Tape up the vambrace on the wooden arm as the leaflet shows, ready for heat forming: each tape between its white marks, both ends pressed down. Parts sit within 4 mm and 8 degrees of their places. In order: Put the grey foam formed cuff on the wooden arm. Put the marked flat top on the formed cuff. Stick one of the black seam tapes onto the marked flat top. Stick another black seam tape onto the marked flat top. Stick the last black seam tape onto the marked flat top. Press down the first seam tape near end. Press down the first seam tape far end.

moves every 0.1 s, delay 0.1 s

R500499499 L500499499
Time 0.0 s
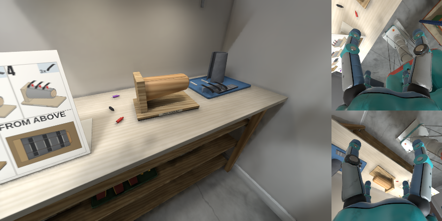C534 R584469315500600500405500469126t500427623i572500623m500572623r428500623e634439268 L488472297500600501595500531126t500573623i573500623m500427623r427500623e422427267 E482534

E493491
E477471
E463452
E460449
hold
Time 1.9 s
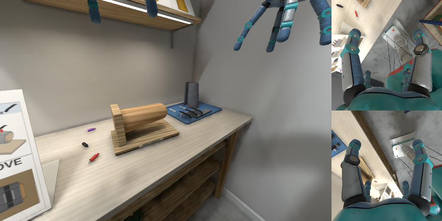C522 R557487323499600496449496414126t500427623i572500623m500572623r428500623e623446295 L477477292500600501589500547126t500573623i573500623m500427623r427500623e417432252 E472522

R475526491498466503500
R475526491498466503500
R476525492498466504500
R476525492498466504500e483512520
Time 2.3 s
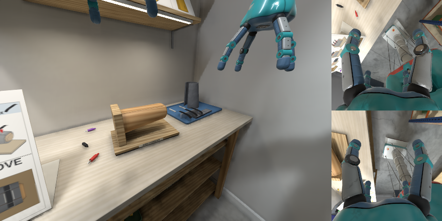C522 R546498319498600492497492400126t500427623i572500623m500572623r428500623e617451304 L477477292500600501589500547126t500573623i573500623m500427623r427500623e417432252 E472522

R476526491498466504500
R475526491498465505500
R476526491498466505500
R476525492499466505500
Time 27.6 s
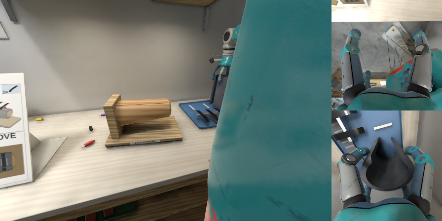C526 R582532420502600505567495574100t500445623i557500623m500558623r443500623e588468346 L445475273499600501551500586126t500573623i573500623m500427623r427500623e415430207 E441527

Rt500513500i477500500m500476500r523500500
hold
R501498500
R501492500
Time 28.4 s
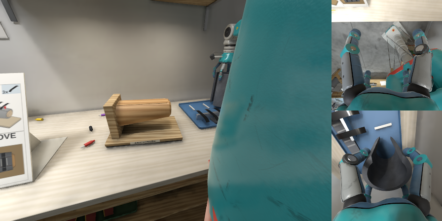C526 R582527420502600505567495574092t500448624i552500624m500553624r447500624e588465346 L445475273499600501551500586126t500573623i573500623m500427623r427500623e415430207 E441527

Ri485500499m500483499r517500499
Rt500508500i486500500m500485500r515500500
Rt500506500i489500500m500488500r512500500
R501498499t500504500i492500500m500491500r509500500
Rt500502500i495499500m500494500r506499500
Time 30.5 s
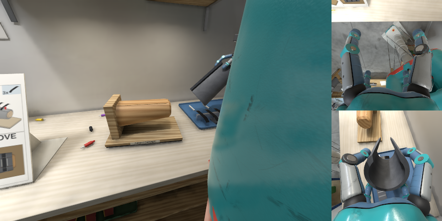C526 R566517389424565497542553574091t500448623i551500623m500552623r448500623e611490321 L445475273499600500551500586126t500573623i573500623m500427623r427500623e415430207 E441527

R485514468498498527500e499541470
R484513467497499527500r500500501e495540470
R484513467497499527500e489542470
R484515468497498527500e483542471
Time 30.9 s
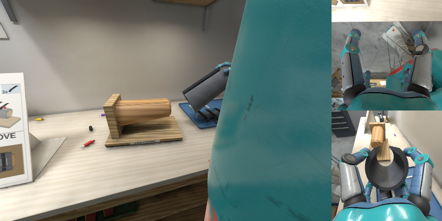C526 R558522375405530493516567572092t500447623i553500623m500553623r447500623e611507308 L445475273499600500551500586126t500573623i573500623m500427623r427500623e415430207 E441527

R486522472497498523500t500502500i498500500m500498500r503500500
R492534482498499515500t500504500i495500500m500495500r506500500
R497541492500500507500i493500500m500494500r507500500
R499536497500500502500t500504500i494500500
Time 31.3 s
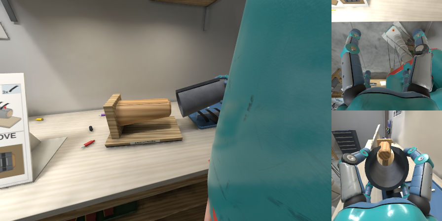C526 R553534365400502491495571570091t500448623i552500623m500552623r448500623e603523298 L445475273499600501551500586126t500573623i573500623m500427623r427500623e415430207 E441527

R500524499t500503500i495500500m500495500r505500500
R500511499i496500500m500496500r504500500
Rt500502500i497500500m500497500r503500500
Rt500501500i498500500m500498500r502500500
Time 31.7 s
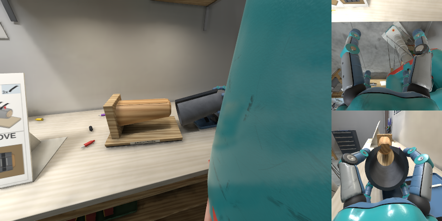C526 R553543365400501491495571570091t500448623i552500623m500552623r448500623e599527298 L445475273499600501551500586126t500573623i573500623m500427623r427500623e415430207 E441527

Ri499500500m500499500r501500500
hold
Rt500501500i499500500m500499500r501500500
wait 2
R499497500500500502500
R497496499500500504500m500498500r502500500
R496496499500500504500i498500500
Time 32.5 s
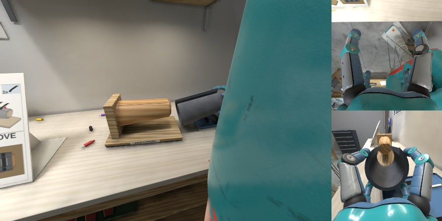C526 R553542365400500491494571570092t500448623i553500623m500553623r447500623e599527298 L445475273499600501551500586126t500573623i573500623m500427623r427500623e415430207 E441527

R496495498500500504500
R496495498499500505500m500497500r503500500
R496495498499500505500i497500500
R496496499500500504500
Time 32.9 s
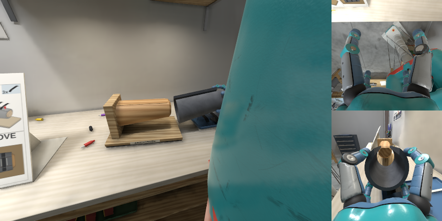C526 R551541364401494491490571570092t500447623i553500623m500553623r447500623e597529298 L445475273499600501551500586126t500573623i573500623m500427623r427500623e415430207 E441527

R497496499500500504500
hold
R500498499
Ri498500500r502500500
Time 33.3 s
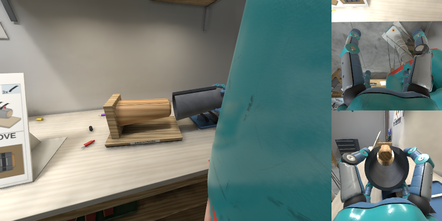C526 R550539364401489491486570570092t500447623i553500623m500553623r447500623e596530298 L445475273499600501551500586126t500573623i573500623m500427623r427500623e415430207 E441527

Rm500498500
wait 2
R491499499
R481500497
R475501496
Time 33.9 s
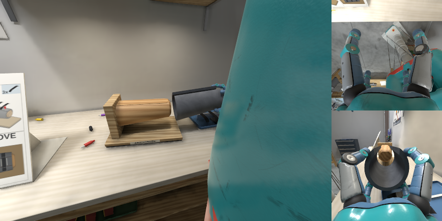C526 R548539364401489491486570570092t500447623i553500623m500553623r447500623e596530297 L445475273499600501551500586126t500573623i573500623m500427623r427500623e415430207 E441527

R473501496
R472502496500500499500
R472504496
R471506496501500498500
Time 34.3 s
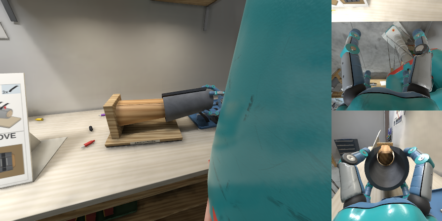C526 R537540362401489491486571570092t500447623i553500623m500553623r447500623e592534295 L445475273499600500551500586126t500573623i573500623m500427623r427500623e415430207 E441527

R469507496501500497500
R468507495500500496500
R467507495500500496500
R466506495501500496500r503500500
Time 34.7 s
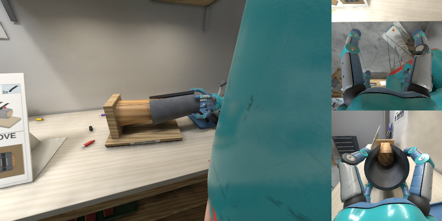C526 R524544360401493491489571570092t500447623i553500623m500553623r447500623e588537294 L445475273499600500551500586126t500573623i573500623m500427623r427500623e415430207 E441527

R465504495501500496500
R465503495500500497500
R466503495500500497500r502500500
R471502496
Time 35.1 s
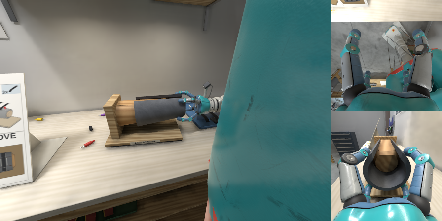C526 R509546358400499491492571570093t500447623i553500623m500553623r447500623e583540294 L445475273499600501551500586126t500573623i573500623m500427623r427500623e415430207 E441527

R478501497i496501500m500496500r504500500
R482500497500500499500t500504501i494501501m500494501r506500501
R485500497i493501501m500493501r507500501
R487500497t500505501i492501501m500492501r508500501
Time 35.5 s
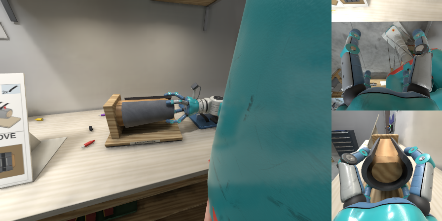C526 R498548357400501491494571571095t500446623i554500623m500554623r446500623e579542295 L445475273499600500551500586126t500573623i573500623m500427623r427500623e415430207 E441527

R488500498t500508500i488501500m499488500r511500500
R492499498t500511500i483501500m499483500r515500500
R496499499t500513499i481501499m499481499r518500499
Ri481501500
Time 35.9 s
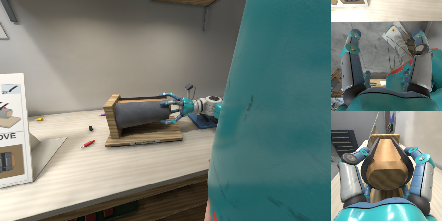C526 R494548357400501491494571571095t500446623i554500623m500554623r446500623e577543295 L445475273499600501551500586126t500573623i573500623m500427623r427500623e415430207 E441527

Ri482501500m499482500r517501500
Rt500509500i487501500m500487500r513500500
Rt500503500i495500500m500495500r504500500
Rt500499500i501500500m500501500r499500500
Rt500498500i502500500m500502500r498500500
Rt500497500i503500500m500503500r497500500
Rt500496500i504500500m500503500r496500500
Rt500493500i506500500m500506500r494500500
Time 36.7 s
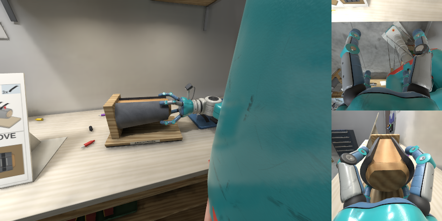C526 R493548356400501491494571571101t500444623i557500623m500558623r443500623e577543295 L445475273499600501551500586126t500573623i573500623m500427623r427500623e415430207 E441527

Rt500495500
Ri503500500m500503500
hold
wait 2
R502499500
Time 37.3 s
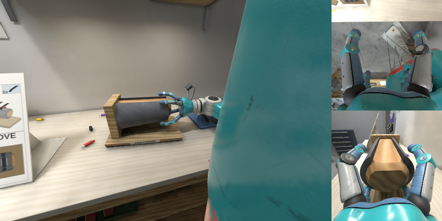C526 R493548356400501491494571571112t500438623i563500623m500563623r437500623e577543295 L445475273499600501551500586126t500573623i573500623m500427623r427500623e415430207 E441527

R509498500
R517497502
R525496503
R530496504
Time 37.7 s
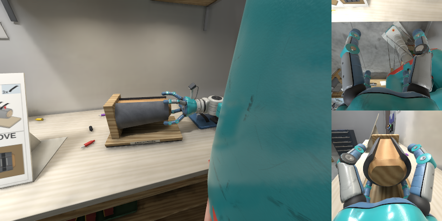C526 R498547357400501491494571571112t500438623i563500623m500563623r437500623e579542295 L445475273499600501551500586126t500573623i573500623m500427623r427500623e415430207 E441527

R526497503
R519497502
R510498501
hold
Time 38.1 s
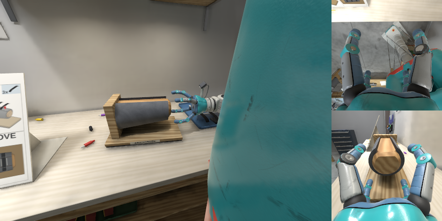C526 R508546358400501491494571571112t500438623i563500623m500563623r437500623e584539294 L445475273499600501551500586126t500573623i573500623m500427623r427500623e415430207 E441527

hold
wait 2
R507490501501500499500t500506500i495500500m500495500r505500500
R516483503501500496500t500507500i494500500m500494500r506500500
R531488508503500487500
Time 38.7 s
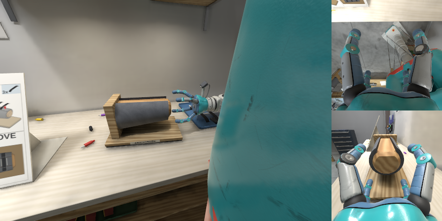C526 R509545359400501491495570571110t500438623i562500623m500562623r438500623e585539294 L445475273499600500551500586126t500573623i573500623m500427623r427500623e415430207 E441527

R544497513505499478500t500502500i494500500m500494500r506500500
R551502516507499473500
R552504517507498471500
R552505517507498470500t500502500
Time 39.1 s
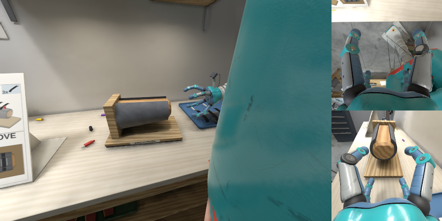C526 R526544364405530491513564575098t500444623i555500623m500555623r445500623e599527299 L445475273499600501551500586126t500573623i573500623m500427623r427500623e415430207 E441527

R553505518506498470500t500499500i497500500m500497500r503500500
R553505518506497470500t500504501i491500501m500491501r509500501
R552506517506496470500t500501500i498500500m500498500r502500500
R552506517506496470500t500502500i502500500m500502500r498500500
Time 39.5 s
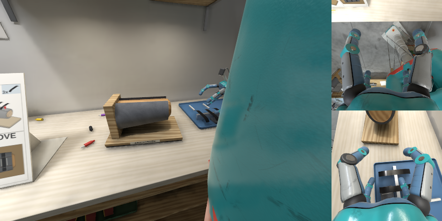C526 R549547371427568493535546582094t500444623i552500623m500552623r448500623e610509306 L445475273499600501551500586126t500573623i573500623m500427623r427500623e415430207 E441527

R552506517506497470500
R552506517505497470500
R551506517504496470500
R548507517504496472500
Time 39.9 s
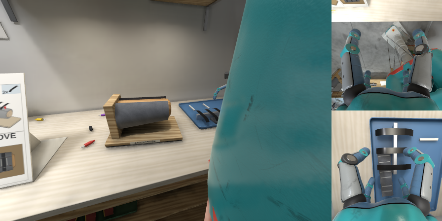C526 R572551379464593496546521587093t500446623i553500623m500553623r447500623e615494312 L445475273499600501551500586126t500573623i573500623m500427623r427500623e415430207 E441527

R542509514503496475500
R527513509502497484500
R512516504501499493500
R503511500501500498500
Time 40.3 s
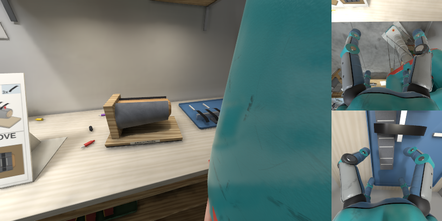C526 R590555385498600499544501590094t500446623i553500623m500553623r447500623e614487317 L445475273499600501551500586126t500573623i573500623m500427623r427500623e415430207 E441527

R501504499
Re500504498
hold
hold
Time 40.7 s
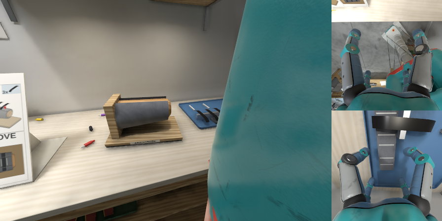C526 R591559385500600500544500590094t500446623i553500623m500553623r447500623e614488317 L445475273499600501551500586126t500573623i573500623m500427623r427500623e415430207 E441527

hold
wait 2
R499499500
hold
hold
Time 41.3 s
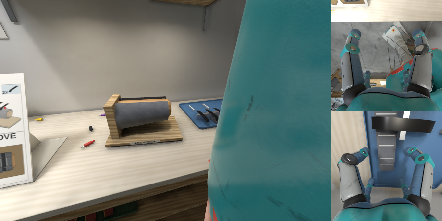C526 R591559385500600500544500590094t500446623i553500623m500553623r447500623e613489317 L445475273499600501551500586126t500573623i573500623m500427623r427500623e415430207 E441527

hold
R500508501t500503500i496500500m500495500r505500500
R499518502t500507500i490500500m500490500r511500500
R499522501t500503500i496500500m500496500r504500500
R499520501t500499500i501500500m500501500r498500500
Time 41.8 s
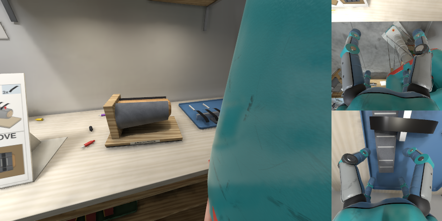C526 R591563385500600500544500590087t500449623i550500623m500550623r450500623e612491318 L445475273499600501551500586126t500573623i573500623m500427623r427500623e415430207 E441527

R500517500t500498500m500504500r495500500
R500514499
R500507499m500502500
hold
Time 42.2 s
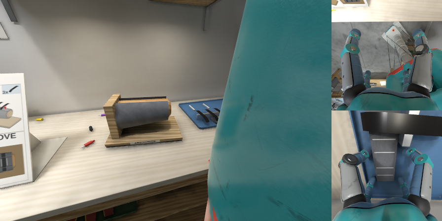C526 R590571385500600500544500590088t500449623i550500623m500550623r449500623e611495319 L445475273499600501551500586126t500573623i573500623m500427623r427500623e415430207 E441527

R500499500
hold
Rt500504500i496500500m500496500r504500500
Rt500512500i488500500m500488500r512500500
Rt500504500i494500500m500494500r507500500
Rt500508499i487500499m500486499r514500499
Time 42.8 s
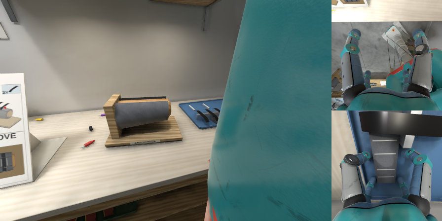C526 R590571385500600500544500590077t500456624i545500623m500546623r454500623e610495319 L445475273499600501551500586126t500573623i573500623m500427623r427500623e415430207 E441527

Rt500513497i481500496m500480496r520500496
Rt500514497i481500496m500480496r519500496
Rt500516497i481500496m500479496r520500496
Rt500511498i487500497m500485497r515500497
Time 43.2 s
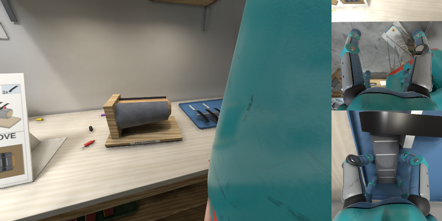C526 R590571385500600500544500590062t500461622i536500622m500537622r463500622e610495319 L445475273499600501551500586126t500573623i573500623m500427623r427500623e415430207 E441527

Rt500505500i493500499m500492499r508500499
Rt500501500i498500500m500498500r503500500
R502499500t500499500i501500500m500501500r500499500
R508498501500499500500t500498500i502500500m500503500r498500500
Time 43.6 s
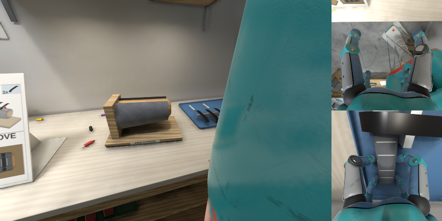C526 R590571385500600500544500590057t500464622i534500622m500534622r465500622e610495319 L445475273499600501551500586126t500573623i573500623m500427623r427500623e415430207 E441527

R515498503t500497500i503500500m500503500r498500500
R521498507500499500500i503500501m500503501r497500501
R524499509t500498501i503500501m500503501
R526499510500499500500t500501500i500500501m500499500r501500500
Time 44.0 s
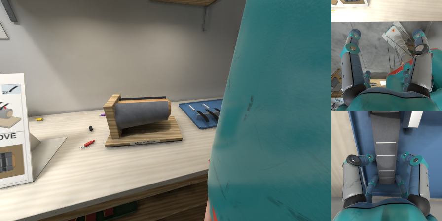C526 R597571388500600500543500590063t500461622i537500623m500538623r462500623e610495319 L445475273499600501551500586126t500573623i573500623m500427623r427500623e415430207 E441527

R526499510500498500500i500500501m500499500r501500500
R523499510t500502500i499500500
R519499508500499500500
R511499504
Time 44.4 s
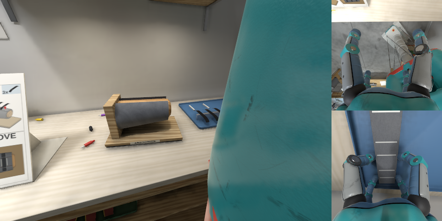C526 R607571392500600500542500591064t500461623i538500623m500539623r462500623e608495322 L445475273499600501551500586126t500573623i573500623m500427623r427500623e415430207 E441527

Rt500501500
hold
Rm500499500
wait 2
Rr501500500
Rt500499500i500500501m500499500r501500500
Rt500498500i502500500m500502500r498500500
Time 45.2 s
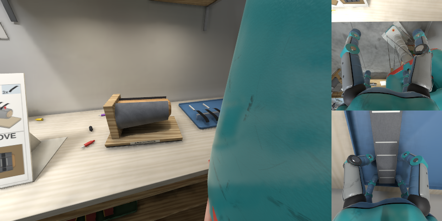C526 R609571392500600500541500591065t500460623i538500624m500539623r462500623e608495323 L445475273499600501551500586126t500573623i573500623m500427623r427500623e415430207 E441527

Rt500497500i503500500m500503500r497500500
Rt500496500i504500500m500505500r495500500
Rt500492500i509500500m500508500r491500500
Rt500490500i511500500m500511500r489500500
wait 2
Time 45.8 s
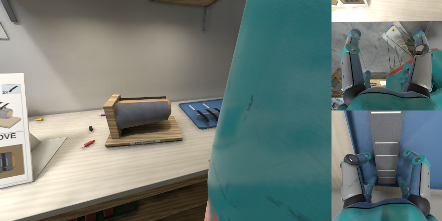C526 R609571392500600500541500591080t500453623i546500624m500546623r454500623e608495323 L445475273499600501551500586126t500573623i573500623m500427623r427500623e415430207 E441527

hold
Rm500501500
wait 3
R496499498
R490499496e502504495
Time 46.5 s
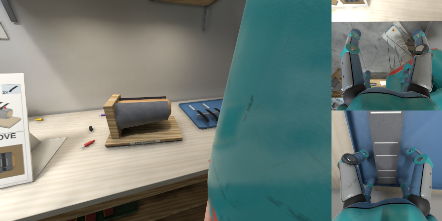C526 R609571392500600500541500591090t500449623i551500623m500552623r449500623e608495323 L445475273499600501551500586126t500573623i573500623m500427623r427500623e415430207 E441527

R485499493e504502493
R482499492500499500500e504500494
R481498492
R484499494
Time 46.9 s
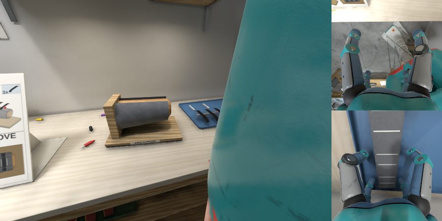C526 R603571390500600500541500591090t500449623i551500623m500552623r449500623e609495321 L445475273499600501551500586126t500573623i573500623m500427623r427500623e415430207 E441527

R489499495
hold
hold
hold
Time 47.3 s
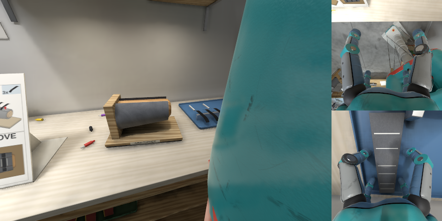C526 R598571388500600500540500591090t500449623i551500623m500552623r449500623e610495320 L445475273499600500551500586126t500573623i573500623m500427623r427500623e415430207 E441527

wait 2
R501500500t500509500i492500500m500492500r508500500
R502501500t500512500i489500500m500488500r512500500
Ri489500500
Rt500501500i495500500m500494500r506500500
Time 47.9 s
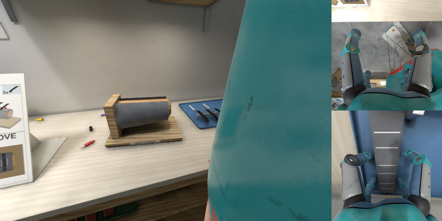C526 R599571388500600500540500592076t500457623i544500624m500546623r455500623e610495320 L445475273499600501551500586126t500573623i573500623m500427623r427500623e415430207 E441527

R500500500t500506499i489500498m500488498r512500498
R500498500t500512498i481500496m500481496r519500496
R500490500t500514497i479500494m500479495r521500495
R500479500t500511498i483500496m500484497r517500497
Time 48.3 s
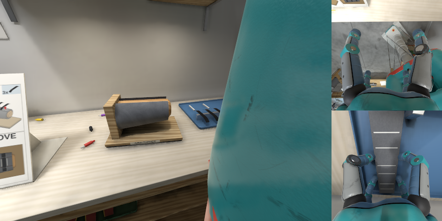C526 R599571388500600500540500591065t500461623i538500623m500539622r461500623e610495320 L445475273499600500551500586126t500573623i573500623m500427623r427500623e415430207 E441527

R501475500t500506499i491500498m500492499r510500498
R501478500t500501500i498500500m500498500r504500500
R500487499t500498500i502500501m500501501r500499500
R500494499t500497500i504499501m500503501r498499500
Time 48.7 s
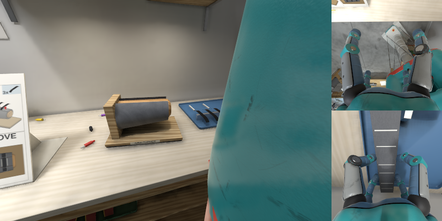C526 R599562388500600500540500592059t500463623i535500622m500535622r464500623e612490319 L445475273499600501551500586126t500573623i573500623m500427623r427500623e415430207 E441527

Rt500497500i504499500m500504500r497499500
Rt500497500i503500500r497500500
Rt500502500i499500500m500498500r501500500
Rt500501501i501500501m500500501r499500501
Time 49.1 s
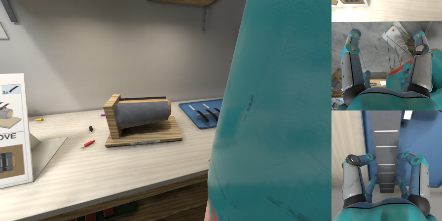C526 R599562388500600500540500591066t500460623i539500623m500539623r461500623e612489319 L445475273499600501551500586126t500573623i573500623m500427623r427500623e415430207 E441527

hold
hold
hold
R497489499
